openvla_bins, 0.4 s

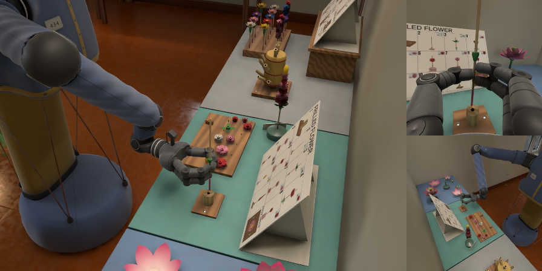R 26 102 1217, 83 32 -45, -55 53 -65, 0, tips 0 -12 158, 15 11 159, -15 11 160. Camera 981, 1 -79 -62

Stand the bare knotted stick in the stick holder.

127 129 129 126 128 128 0 128 128 128 128 126 128 128 127 127
